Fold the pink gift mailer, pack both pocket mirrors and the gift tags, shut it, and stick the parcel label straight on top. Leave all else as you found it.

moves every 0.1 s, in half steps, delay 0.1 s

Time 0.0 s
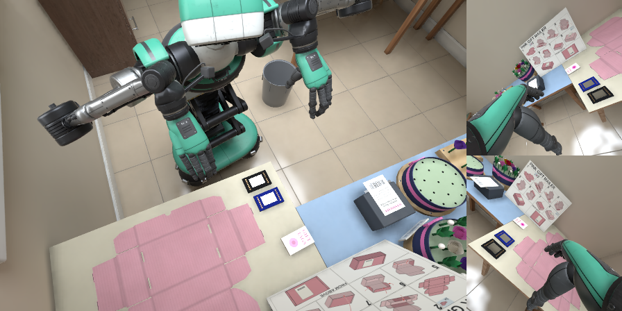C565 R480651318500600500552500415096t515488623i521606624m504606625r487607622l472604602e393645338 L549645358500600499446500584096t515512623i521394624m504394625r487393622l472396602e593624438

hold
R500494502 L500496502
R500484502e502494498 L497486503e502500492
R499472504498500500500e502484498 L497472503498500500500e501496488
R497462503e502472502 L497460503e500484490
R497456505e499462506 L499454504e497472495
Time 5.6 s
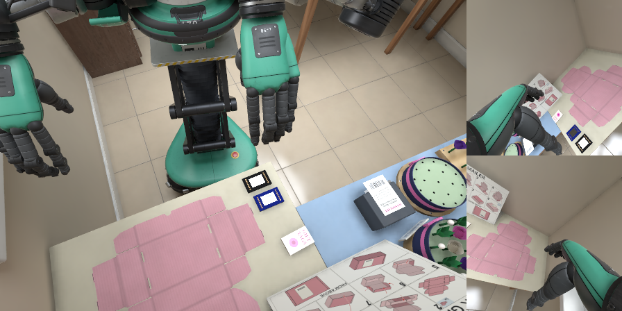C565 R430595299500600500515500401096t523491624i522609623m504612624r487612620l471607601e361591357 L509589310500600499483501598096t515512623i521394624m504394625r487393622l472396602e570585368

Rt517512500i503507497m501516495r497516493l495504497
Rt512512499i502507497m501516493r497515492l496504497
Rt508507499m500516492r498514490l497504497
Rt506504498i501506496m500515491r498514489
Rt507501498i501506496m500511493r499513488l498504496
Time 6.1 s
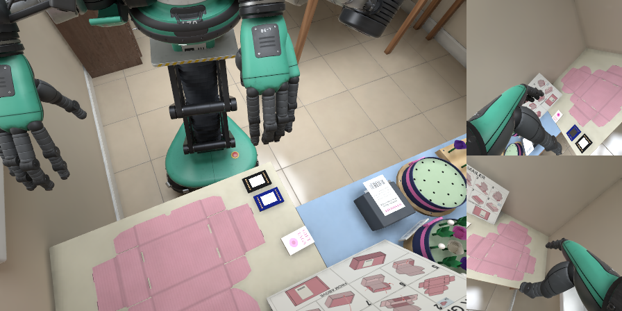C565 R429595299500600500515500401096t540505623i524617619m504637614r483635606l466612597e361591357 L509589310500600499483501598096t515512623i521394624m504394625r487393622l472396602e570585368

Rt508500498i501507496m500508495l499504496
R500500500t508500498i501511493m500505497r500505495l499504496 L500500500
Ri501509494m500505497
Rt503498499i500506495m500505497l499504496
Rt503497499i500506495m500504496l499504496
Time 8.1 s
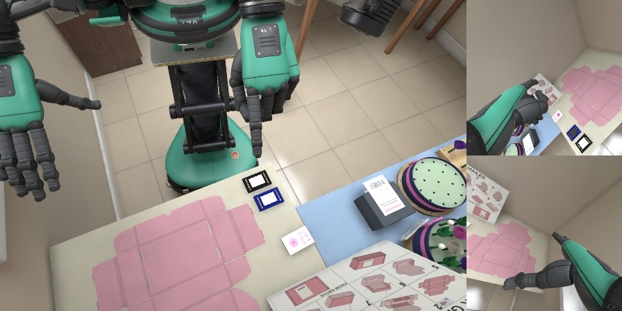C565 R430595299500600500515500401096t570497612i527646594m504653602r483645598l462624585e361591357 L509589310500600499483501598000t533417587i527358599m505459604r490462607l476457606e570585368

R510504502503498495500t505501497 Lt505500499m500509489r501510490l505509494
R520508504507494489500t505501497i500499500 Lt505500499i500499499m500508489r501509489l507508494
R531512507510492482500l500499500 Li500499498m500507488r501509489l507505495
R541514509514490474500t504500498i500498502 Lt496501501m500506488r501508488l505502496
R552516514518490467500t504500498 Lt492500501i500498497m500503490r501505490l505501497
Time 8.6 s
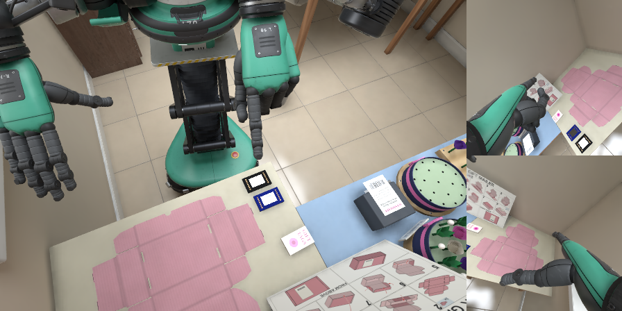C565 R437598301515598509522506403096t577498609i527644596m504653602r483645598l462623586e361593357 L509589310500600499483501598000t536417587i527358599m505471585r492476589l481467598e570585368

R560512517523488460500t504501497l499502497 Li500496495m500501493r501502493l505501497
R567508523527488453500t506503496 Lm500499495r500500495l504501496
R570498524531490445500l499503496 Li500498497m500498495r500499495l504500497
R570488526536492438500t504501498 Li500501500m500498495r500499495l504500497
R568472524544494432500t504500497 Li500502502m500498495r500499495l504501496
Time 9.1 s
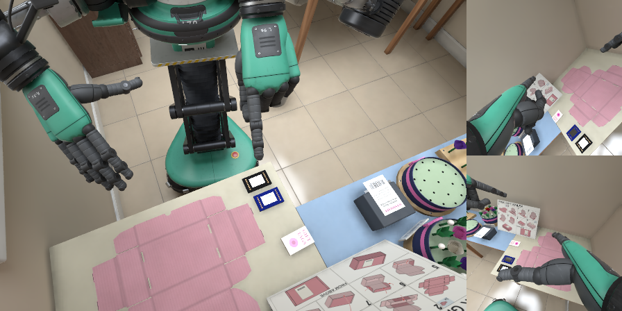C565 R455598307549580534535517408096t584501604i527643597m504653602r483645598l461625583e362599356 L509589310500600499483501598000t531417587i527355595m505470577r492476581l482469594e570585368

R562456518550500425500t505501496l500500499 Li500502502m500498496r500499495l504501496
R550442507555504420500t506503495 Lm500498496r500499495l504501496
R531428489562510416500t505502496 Lm500497496r499499495l504501496
R507420467569514413500t504502496l499502497 Lm500497496r499498495l504500496
R481420440577520411500t504501496e498548516 Lm500497496r499498496l504500496
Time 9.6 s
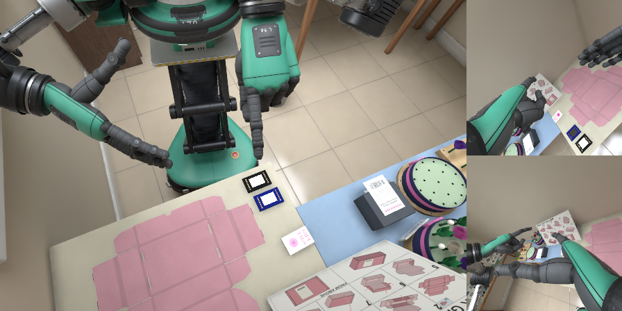C565 R467580308584506553549532419096t592503598i527643597m504653602r483645598l462623585e363611357 L509589310500600499483501598000t531417587i527357597m505466570r492474573l483471589e570585368

R450430413584524408500t504501496e497548522 Lm500497497r500498496l504500496
R420450384590530408500t504498496l500501498e499550524 Lm500497497r500498496l504500495
R389484362594534408500t505497495e500554529 Lm500497497r500498496l504500495
R364528349600536410500t506498493e499554533 Lm500497497r499498496l503500495
R342576344606538411500t507503490l499502497e498552536 Lr499497496l503500495
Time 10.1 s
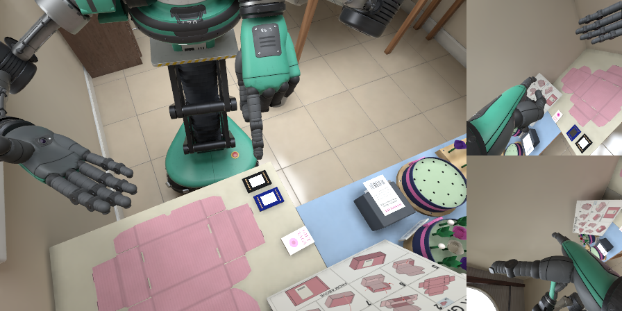C565 R444568275558419497562547437096t600502590i527643597m504653602r483645598l462623585e363623363 L509589310500600499483501598000t531417587i527357597m505461564r492470566l484471583e570585368

R338624347613538407500t505507492e509556533 Lr499497497l503500495
R354672357623532392500t502510496e532572520 Lr499497497l503500495
R388714378624526376500t499512500e559584509 Lr499497497l502500495
R450706413608518375500e579584493 Lr499497497l502500495
R515664444586510382500e594572482 Lr500497497l502500495
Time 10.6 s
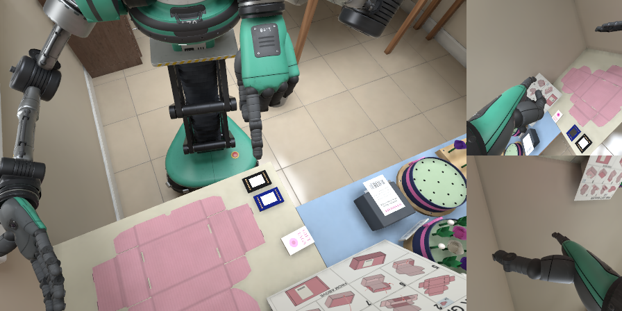C565 R410617237471465411591518463096t603517584i527643597m504653602r483645598l461624584e372641367 L509589310500600499483501598000t531417587i527357597m505460563r490464560l484472576e570584368

R557634464574506390500t499502501 Ll501500495
R554648479577510396500 Ll501500495
R531686499591518406500 Ll500500496
R521708525599522414500 Ll500499496
R533700553600522420500 Ll500499496
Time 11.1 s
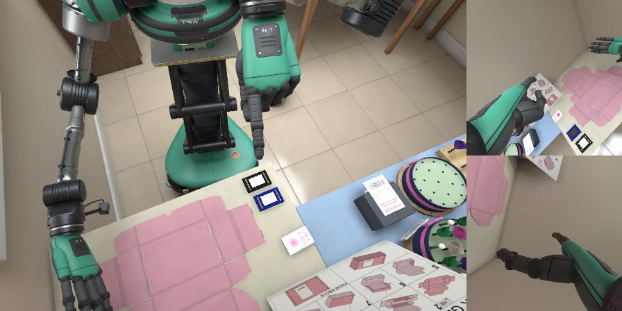C565 R419661236466555423582476447096t602518585i527643597m504653602r483645598l461624584e394652364 L509589310500600499483501598000t531417587i527357597m505460563r491462558l483472570e570585368

R553680575597520425500 Ll500499496
R570650590591518432500 Ll500499496
R555600574575520447500 Ll500498496
R508540530552528471500e509486477 Ll500498497
R465498492531534489500e489472469 Ll500498497
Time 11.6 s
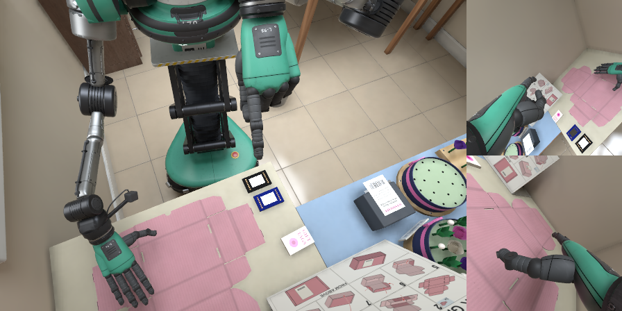C565 R430695255500599488554490416096t602518585i527643597m504653602r483645598l461624584e403654363 L509589310500600499483501598000t531417587i527357597m505460563r491462558l481469563e570585368

R450484478519534498500e482470469 Ll500498497
R453484479515532499500e487474475 Ll500498497
R461484483511528498500e490478479 Ll500498497
R466484486508524500500e491482484 Ll500498497
R472488490506520501500l500501499e492484488 Ll500498497
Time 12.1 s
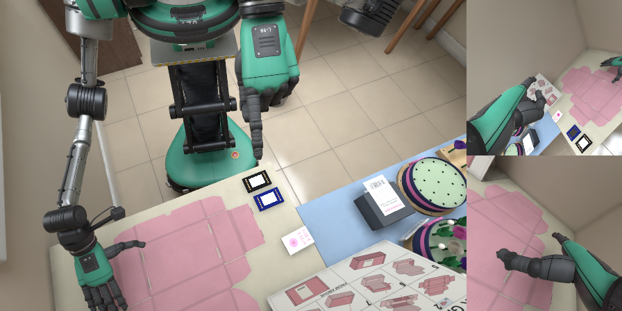C565 R419691251499600500530500405096t602518585i527643597m504653602r483645598l461625584e400647357 L509589310500600499483501598000t531417587i527357597m505460563r491462558l480466559e570584368

R481492492504514501500e494490490 Ll500498497
R487494495502508500500 Ll500498497
Ll499497498
Ll499498498
Rl500500501
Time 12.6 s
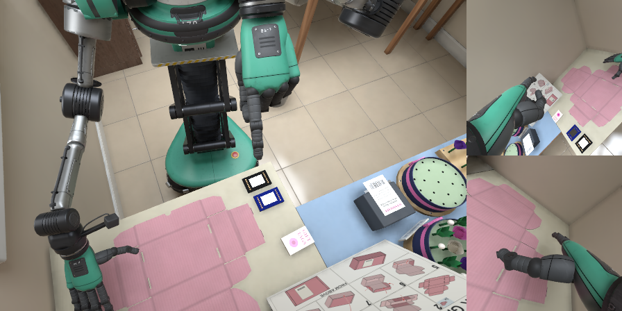C565 R417691250499600501525502403096t602518585i527643597m504653602r483645598l461625583e399646355 L509589310500600499483501598000t531417587i527357597m505460563r491462558l479463554e570585368

hold
Rl501499501 L500502500
Rl501499502 L500534492502498500500e510498508
L502574482506498501500e518512512
L503598478508496502500
Rl500500499 L503604476508496502500
L501606476508496502500
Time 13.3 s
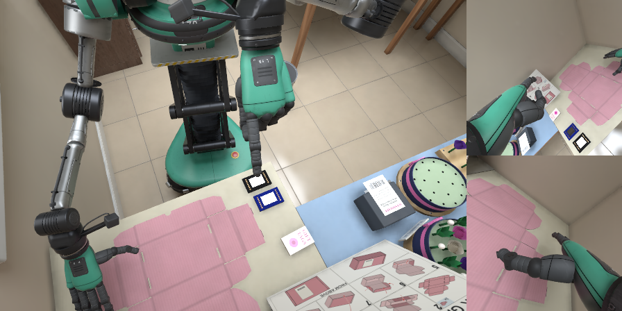C565 R417691250499600501525501403096t602518585i527643597m504653602r483645598l462623585e399646355 L509607306499600504480496598000t531417587i527357597m505460563r491462558l479463554e572590369

Rl500500499 L501604476507496504500
L503602476505496503500
Rl500500501 L503602476506498501500e502538502
L503604476506498501500e494542499
L501604476506496501500e490550498
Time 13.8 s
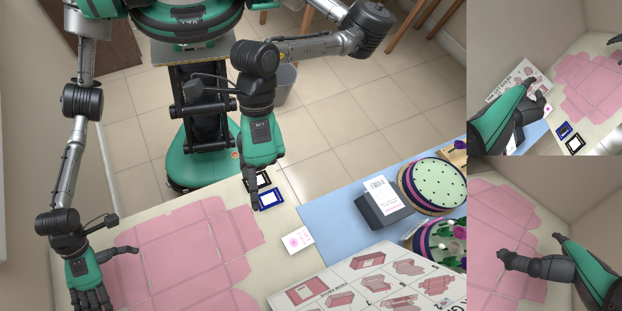C565 R417691250499600501525501403096t602518585i527643597m504653602r483645598l462624584e399646355 L510631300498599510478489597000t531417587i527357597m505460563r491462558l479463554e572602370

L501604476506496501500e488548497
Rl499501499 L501602476508496502500
L501602476507496504500
L503602476505496503500
Rl500501499 L503604476506496501500
